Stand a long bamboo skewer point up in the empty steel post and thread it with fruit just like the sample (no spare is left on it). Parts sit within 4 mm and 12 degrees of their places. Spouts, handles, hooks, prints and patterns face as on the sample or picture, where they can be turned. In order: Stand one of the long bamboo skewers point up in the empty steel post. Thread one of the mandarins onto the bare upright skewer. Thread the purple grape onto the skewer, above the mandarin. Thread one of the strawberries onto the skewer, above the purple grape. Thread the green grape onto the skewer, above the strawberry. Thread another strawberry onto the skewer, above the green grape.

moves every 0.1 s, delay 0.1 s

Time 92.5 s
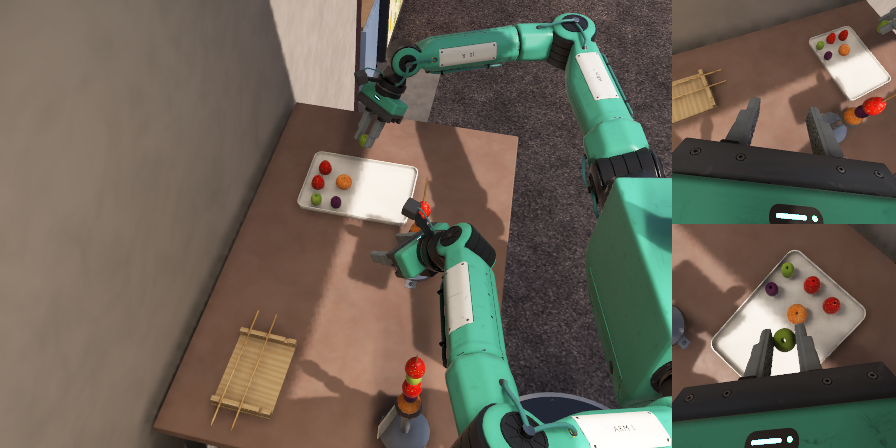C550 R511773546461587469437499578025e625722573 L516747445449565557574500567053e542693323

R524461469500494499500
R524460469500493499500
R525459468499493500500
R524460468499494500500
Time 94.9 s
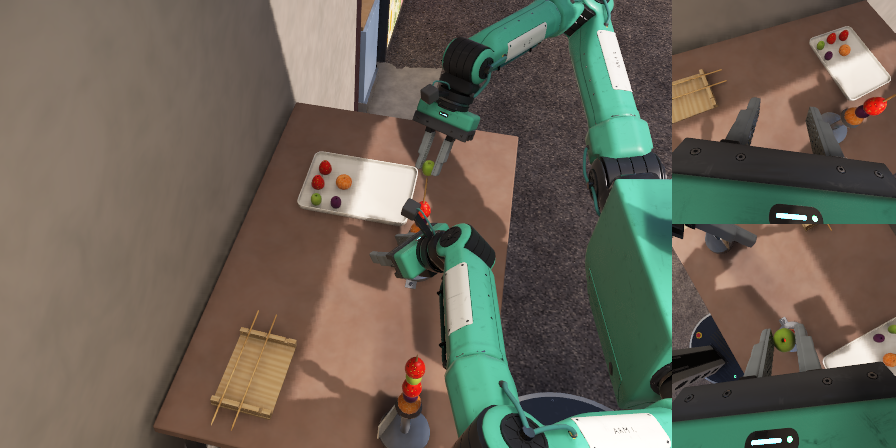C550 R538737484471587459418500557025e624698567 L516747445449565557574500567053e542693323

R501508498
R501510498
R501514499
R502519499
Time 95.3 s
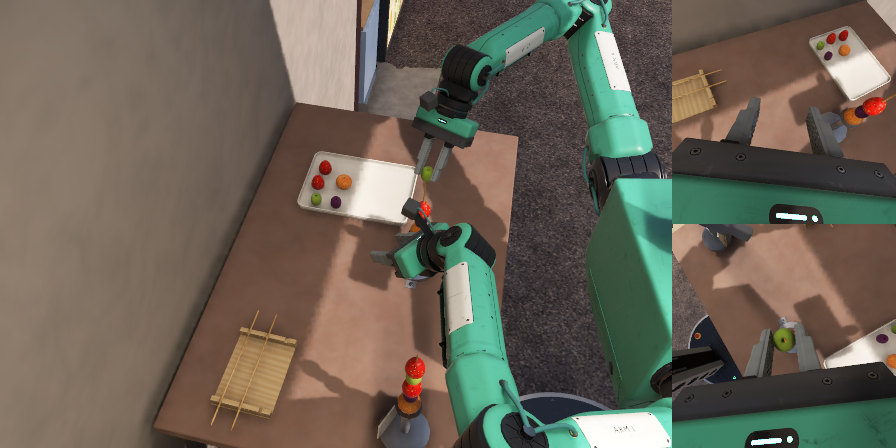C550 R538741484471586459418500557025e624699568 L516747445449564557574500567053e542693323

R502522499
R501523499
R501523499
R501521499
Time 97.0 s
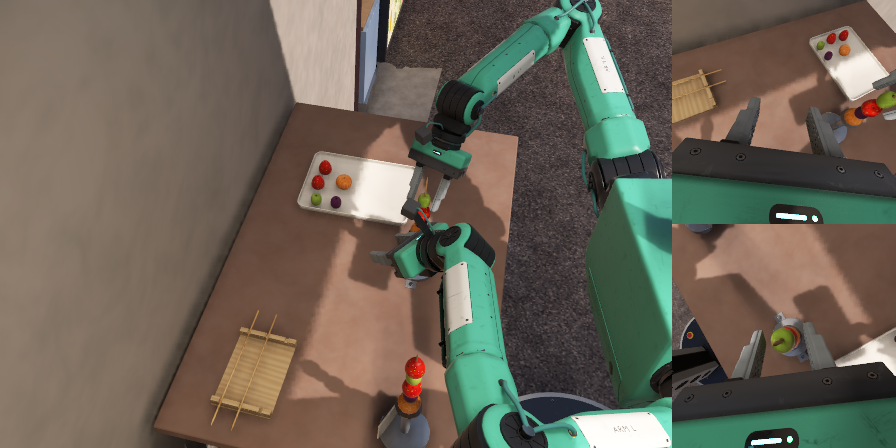C550 R538760484472587459418500557044e622706570 L516747445449565557574500567053e542693323

R508498509
R513499518500501500500
R515501527500505500500
R515502533500509500500e517594506
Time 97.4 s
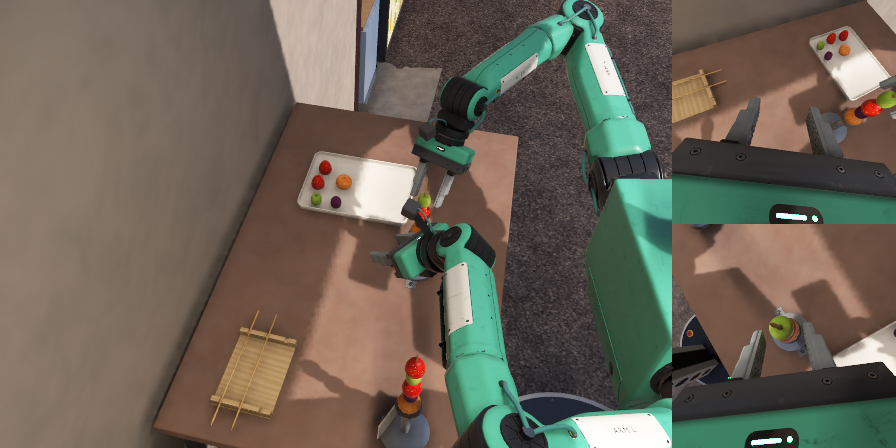C550 R541760488471587459418500558044e626716572 L516747445449564557574500567053e542693323

R504506535500513500500e510580498
R488511536500517499500e507543496
R474513532501519499500
R467515528501520499500
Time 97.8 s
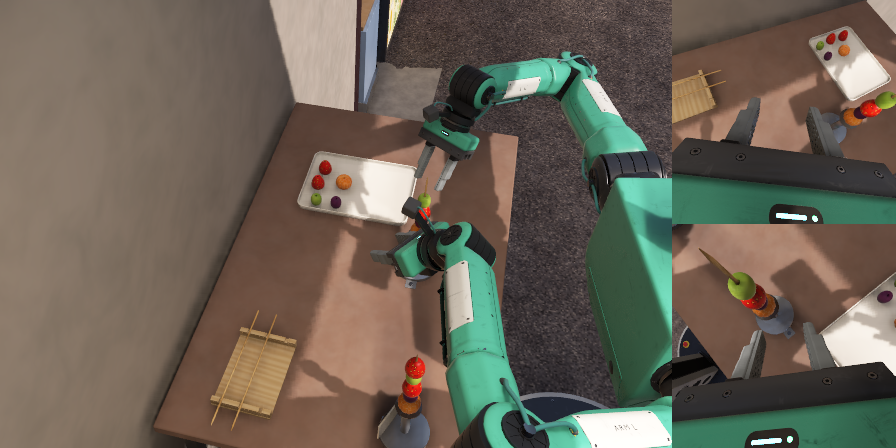C550 R542762502464586464430501572044e631748573 L516747445449565557574500567053e542693323

R464515526501520500500
R463515526501519500500
R463514526501519500500
R463514526501520500500e480434495
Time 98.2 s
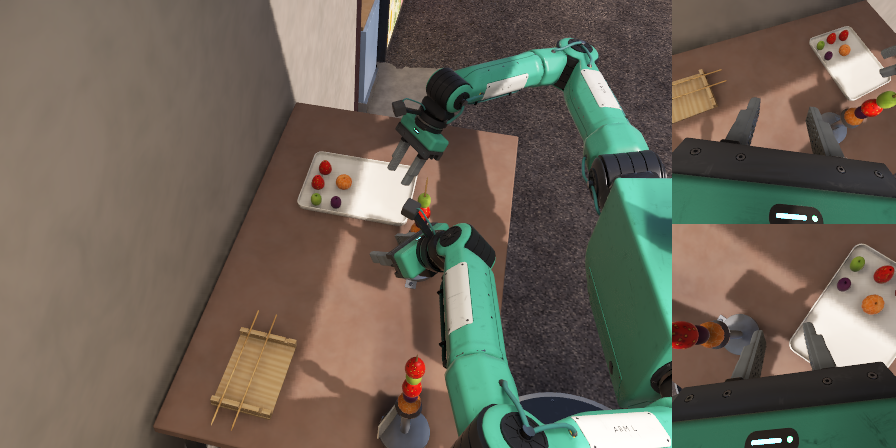C550 R526769514457587476453501588044e629735574 L516747445449565557574500567053e542693323

R463514526501520501500e472445490
R462515526500520501500
R463514525500519501500
R463515525501519500500
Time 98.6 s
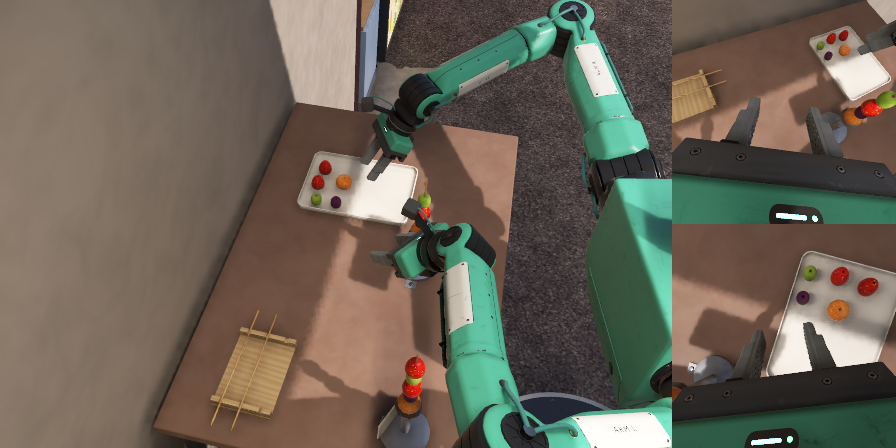C550 R510776526452587490480501598044e620711571 L516747445449564557574500567053e542693323

R464516524501519500500
R465517524500519501500
R467520523500519501500
R469523521500519500500
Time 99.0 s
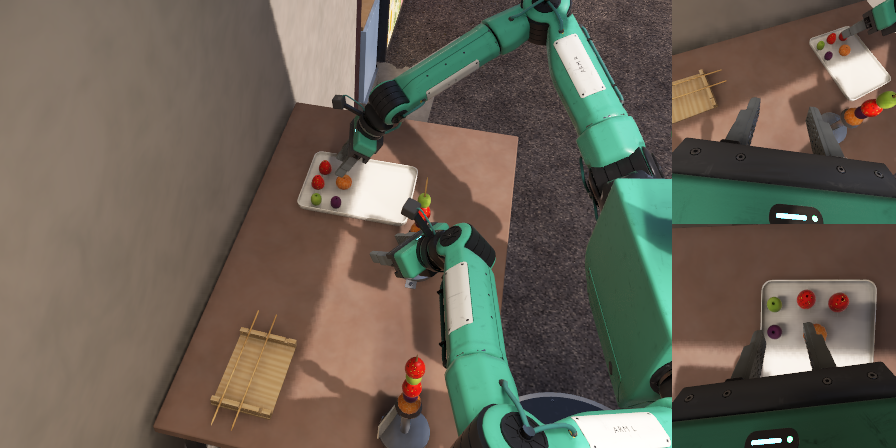C550 R495784537452588503508501600044e603700564 L516747445449565557574500567053e542693323

R474523517501516500500
R480521512501513501500
R488513507500508501500
R496504502
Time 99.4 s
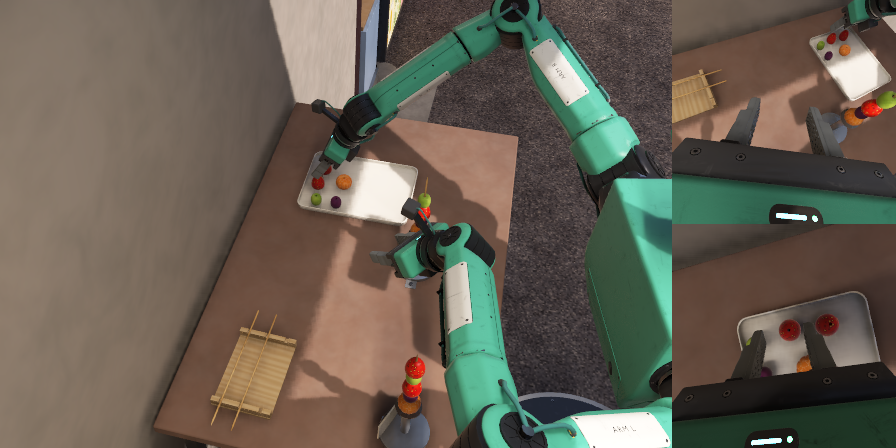C550 R484794545454588515532500595044e587698557 L516747445449565557574500567053e542693323

hold
hold
hold
hold
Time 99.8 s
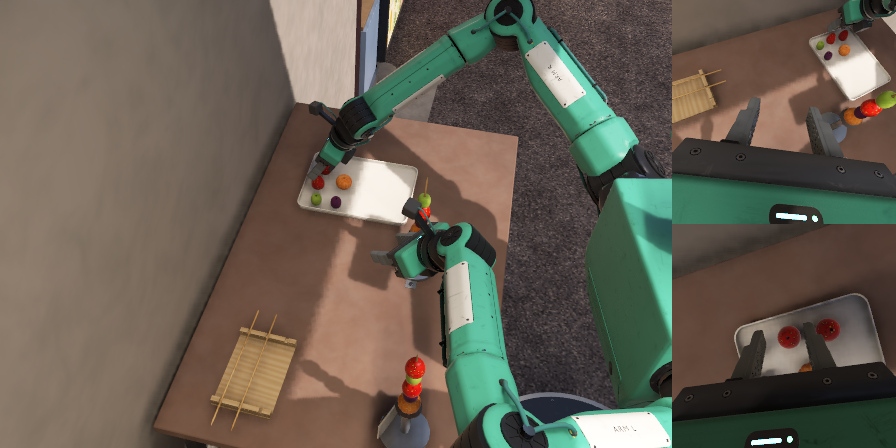C550 R482796546454587516534501594044e586699556 L516747445449564557574500567053e542693323

hold
R501499499
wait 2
R500500499
R501508500
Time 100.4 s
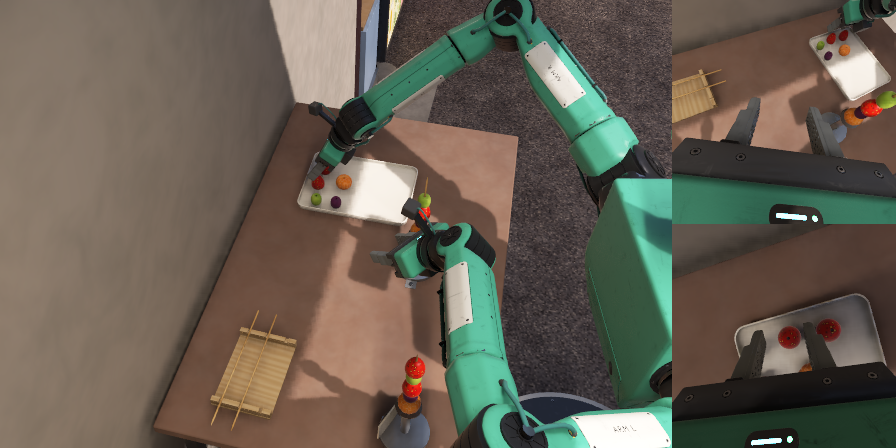C550 R482796546454587516534501594044e585699556 L516747445449565557574500567053e542693323

R501516502501500500500
R501519502e490510498
R501519500e490511498
R502515499500501500500e491509498
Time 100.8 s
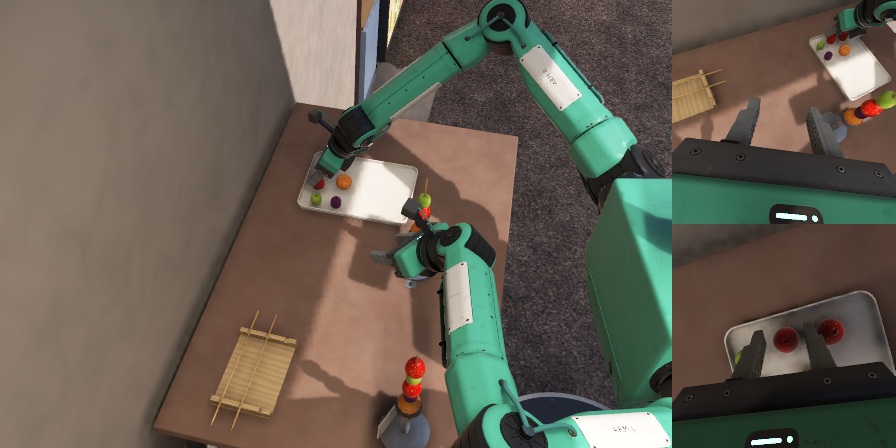C550 R482803547455587517534500594044e583701555 L516747445449565557574500567053e542693323

R502509499
R502504499
hold
hold
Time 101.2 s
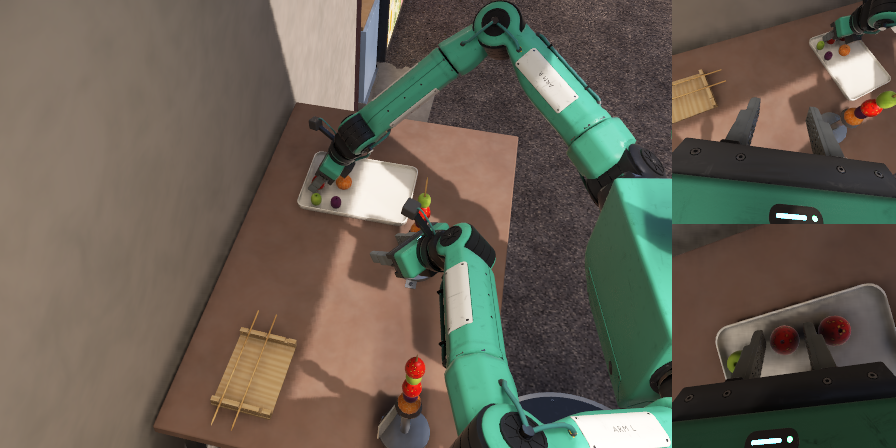C550 R482807547455588517535500594044e581703555 L516747445449565557574500567053e542693323

R501499499500500500497
hold
R501498499500500500497
hold
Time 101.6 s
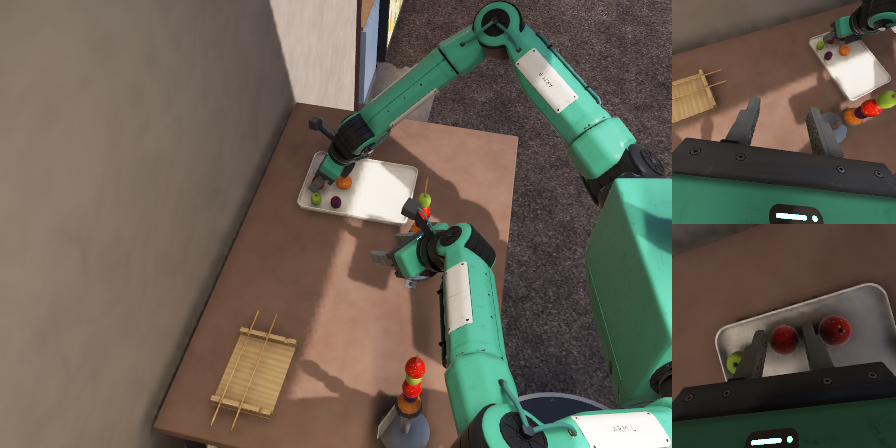C550 R482807547455588517535500594038e581704555 L516747445449565557574500567053e542693323

R501498499500500500497
hold
R501499499500500500497
hold
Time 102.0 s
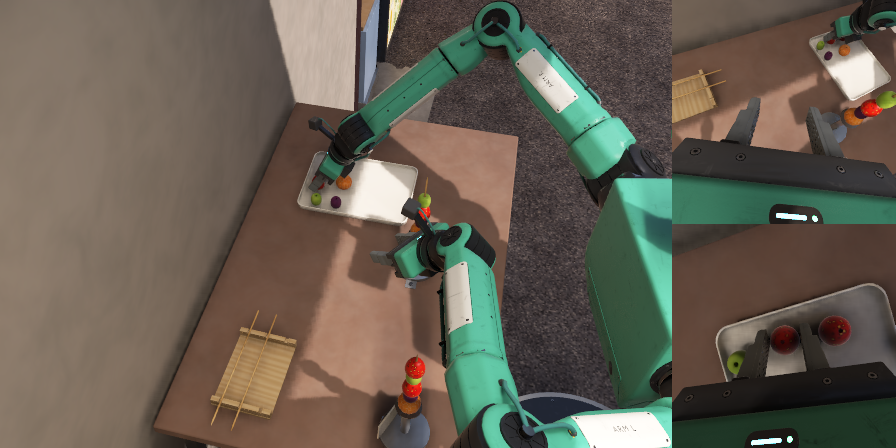C550 R482807547455588517535500594033e581703555 L516747445449565557574500567053e542693323

R501499499501500500497
hold
hold
hold
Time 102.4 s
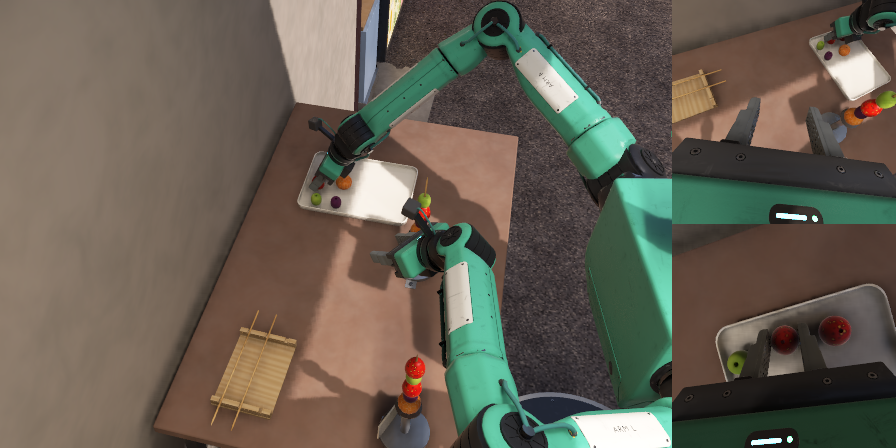C550 R482807547455588517535499594031e581703555 L516747445449564557574500567053e542693323

R501488499500499500500
R502475499500498500500
R505461496500493501500
R511454491500487501500
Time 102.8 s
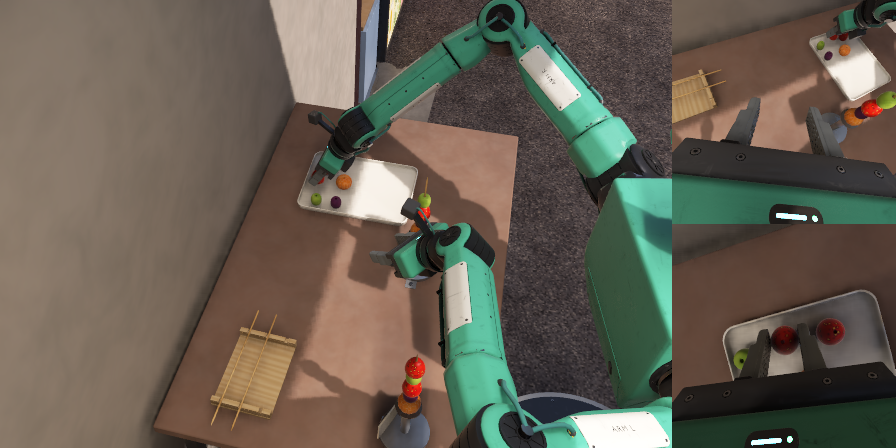C550 R483801547455588516532499595031e583702555 L516747445449565557574500567053e542693323

R518454486500483500500
R524456482500482500500
R528458479500481500500
R530460478500481500500e537511516
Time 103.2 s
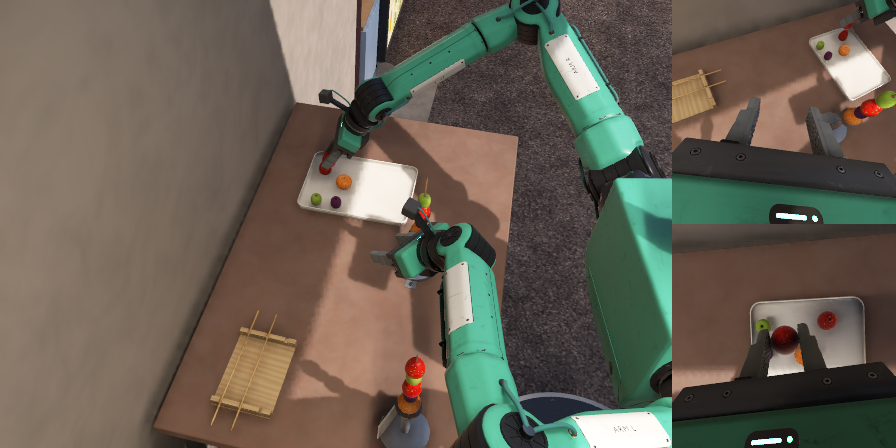C550 R491782541451587504508499600031e598698562 L516747445449564557574500567053e542693323

R531461477500481499500e535515515
R532460477500480499500
R531460477500481500500
R532461477500481500500
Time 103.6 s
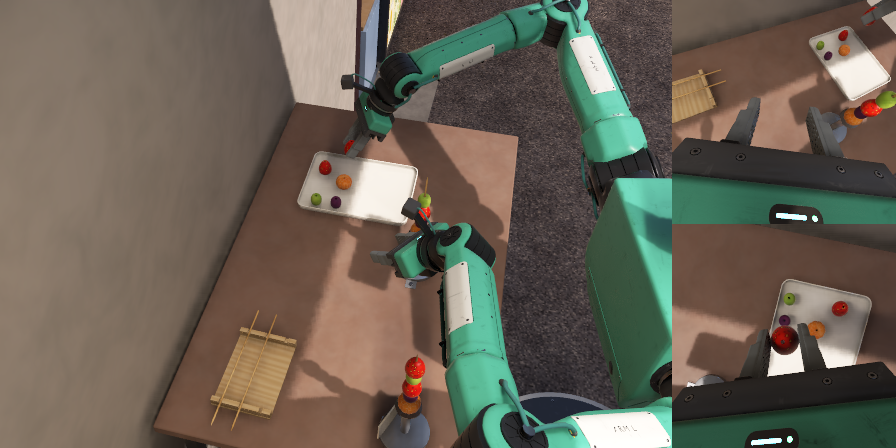C550 R503765531452587491480499598031e615704568 L516747445449564557574500567053e542693323

R533460477500481499500
R532461478499481499500
R532462476499481500500
R534464474500481500500
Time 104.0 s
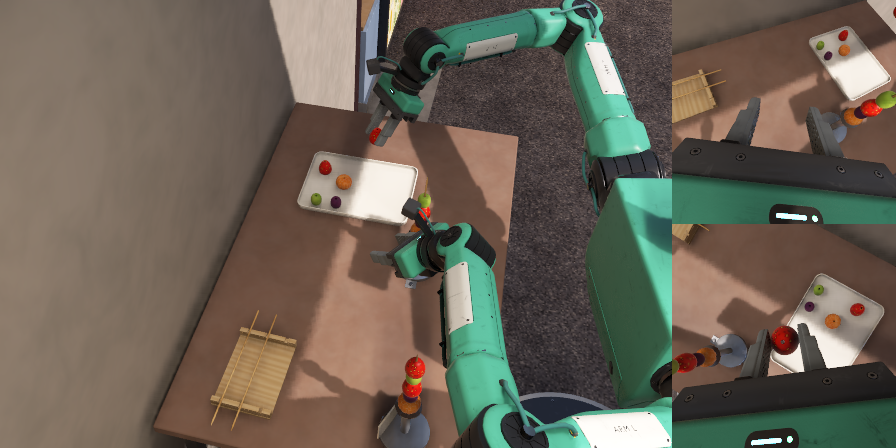C550 R516749522457587477453500588031e624712571 L516747445449564557574500567053e542693323

R535468470500481499500
R535474466500481499500
R535481463500481500500
R533487463500482500500
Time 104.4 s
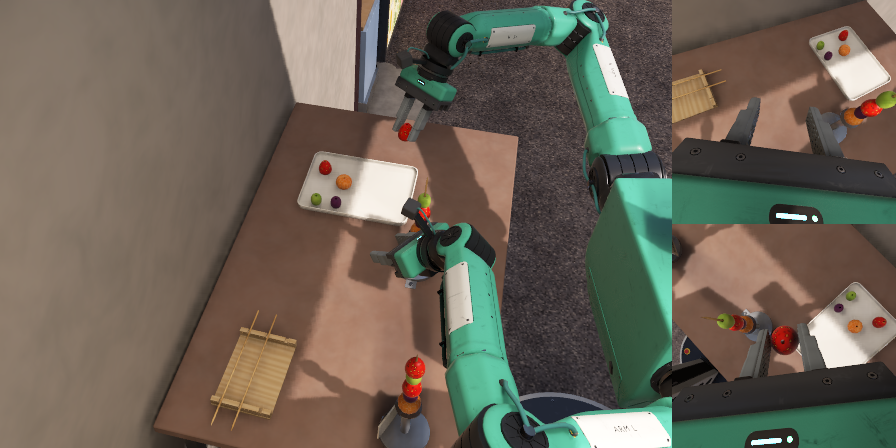C550 R531736509465587466430500572031e627714572 L516747445449565557574500567053e542693323

R527493468500487499500
R520497475500491499500
R510499486500495500500
R504499495
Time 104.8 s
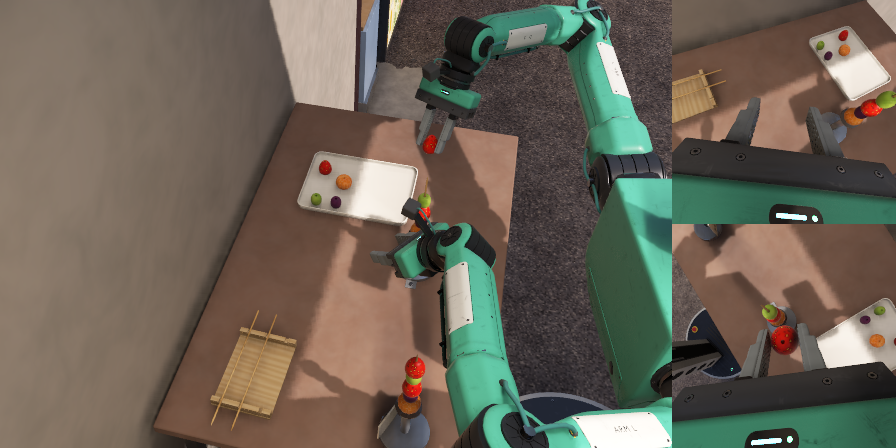C550 R541734497472587461419500558031e628712572 L516747445449564557574500567053e542693323

hold
hold
R499499489e494489497
R497500478
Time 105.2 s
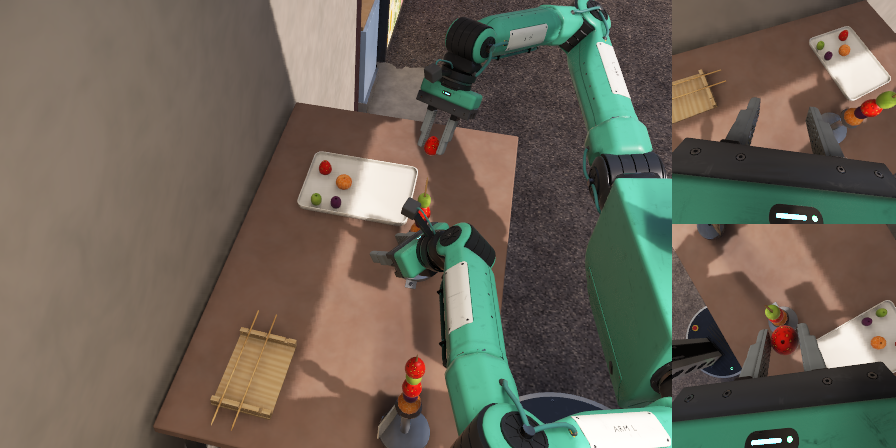C550 R541734496472587460418500558031e628712572 L516747445449565557574500567053e542693323

R495500470
R495500470
R497504479
R500507490499500500500
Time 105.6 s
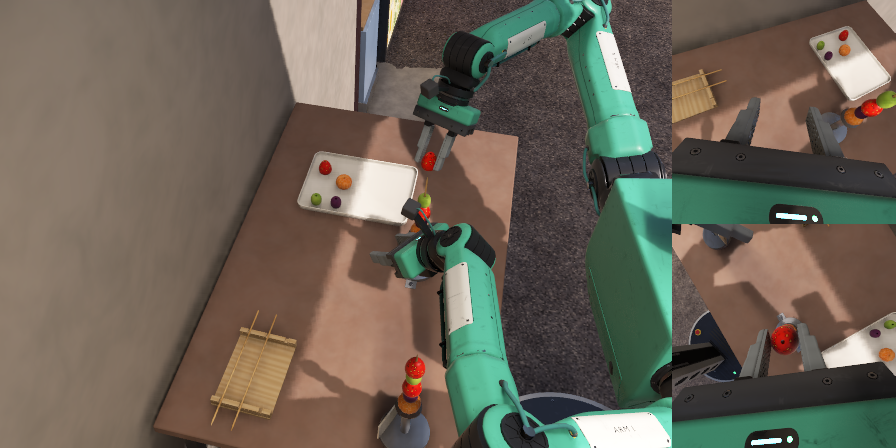C550 R538735485472588461418499558031e624700568 L516747445449564557574500567053e542693323

R501508497
R501507499
R501508499
R501510498
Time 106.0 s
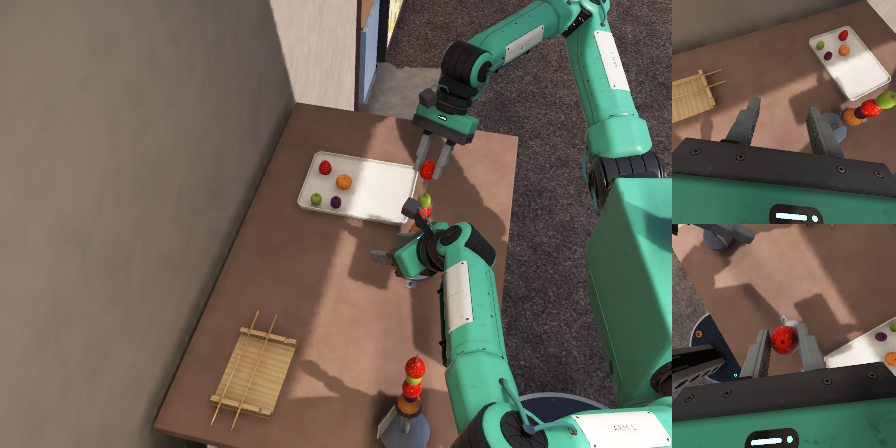C550 R538739484472587460418500558031e622699568 L516747445449565557574500567053e542693323

R501513498
R501516499
R501517500
R501517500
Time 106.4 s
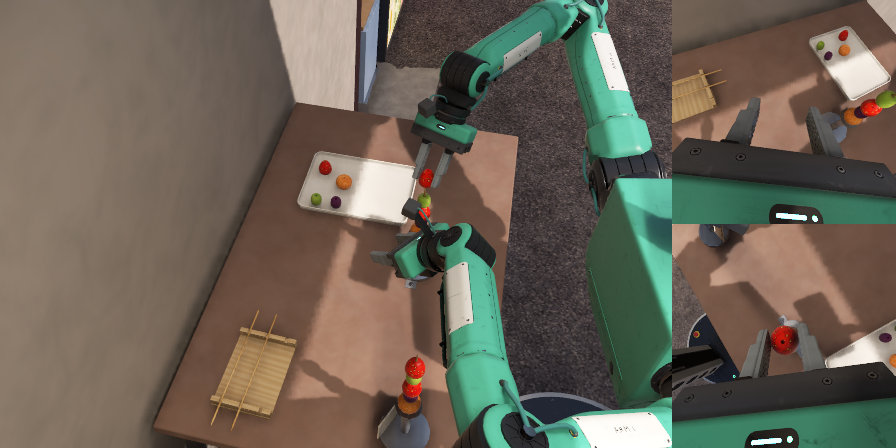C550 R538744483472587460418500557031e622701568 L516747445449564557574500567053e542693323

R501516499
R502515498
R502512499
R501509499
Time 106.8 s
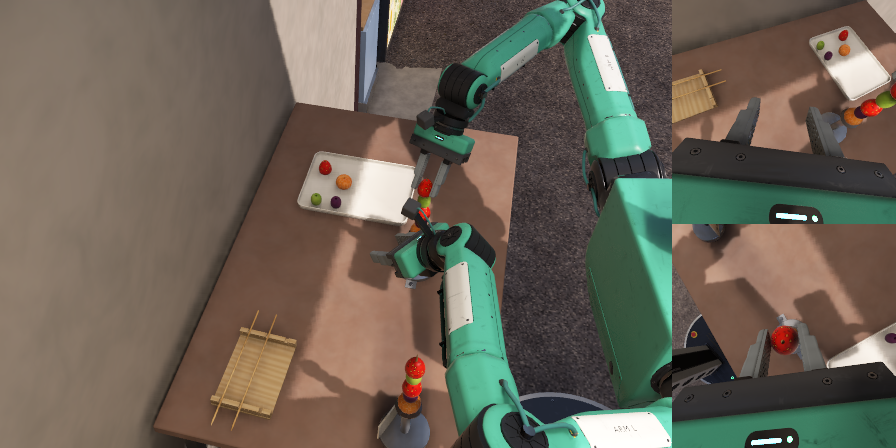C550 R538751483472587460418500557031e622703569 L516747445449565557574500567053e542693323

R501505499
hold
hold
hold
R501501499501500500529
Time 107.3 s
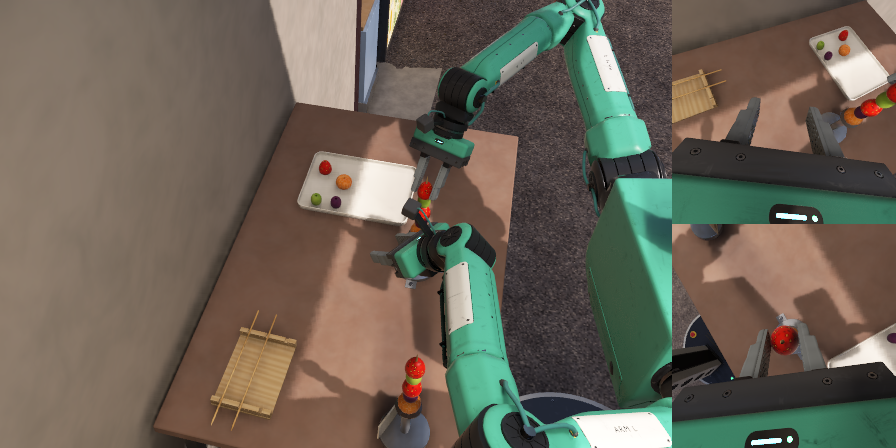C550 R538752483472587460418500557031e622704569 L516747445449564557574500567053e542693323

hold
R501500499
hold
R504496504
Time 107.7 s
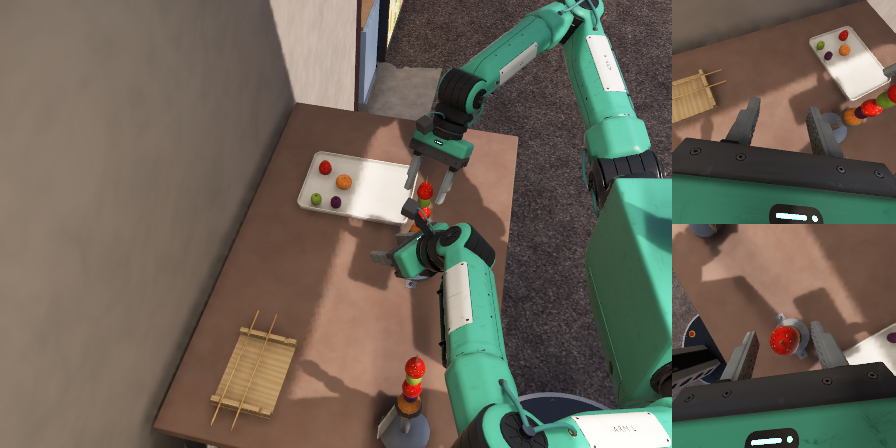C550 R538753483472587460418500557060e621703569 L516747445449565557574500567053e542693323

R510492511
R517488521
R523483530
R527478536
